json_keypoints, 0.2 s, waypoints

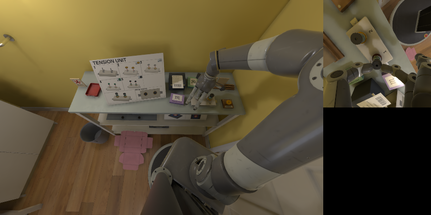R 472 197 85, 0 0 -100, -99 10 0, 19, tips 0 -23 159, 30 107 170, 0 20 161, -30 108 170. Camera -8 191 713, 37 24 -90, 54 -84 0
{"arm": {"points": [471.6, 197.3, 204.6, 491.4, 195.3, 84.6, 452.1, 199.3, 84.6], "thumb": [0.0, -22.8, 158.5], "index": [30.3, 107.1, 169.9], "middle": [0.0, 20.0, 160.6], "ring": [-30.3, 107.8, 170.4]}}

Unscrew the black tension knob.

{"arm": {"points": [472.4, 196.7, 204.4, 484.6, 199.4, 84.4, 460.4, 194.0, 84.4], "thumb": [0.0, -12.0, 152.3], "index": [30.3, 99.1, 174.9], "middle": [0.0, 2.9, 151.5], "ring": [-30.3, 108.3, 170.0]}}
